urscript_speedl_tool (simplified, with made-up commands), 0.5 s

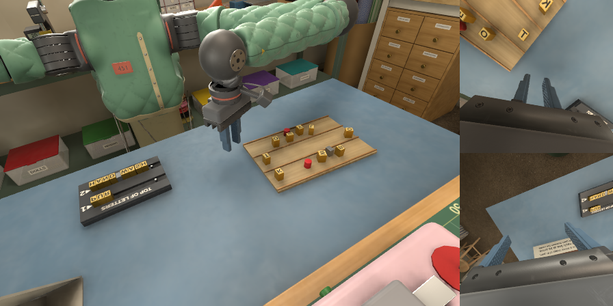R -591 168 295, 0 100 0, 93 0 36, 110. L -27 370 456, 0 100 0, -62 0 -78, 26. Camera 442, -6 66 75, 100 8 0

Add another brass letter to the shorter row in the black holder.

right: speedl(in_tool([0.001, 0.000, -0.001, 0.00, 0.00, 0.00]), a=5)
right: rq_move(0)
left: speedl(in_tool([0.122, -0.228, 0.012, 0.00, -0.01, 0.99]), a=5)
left: rq_move(194)
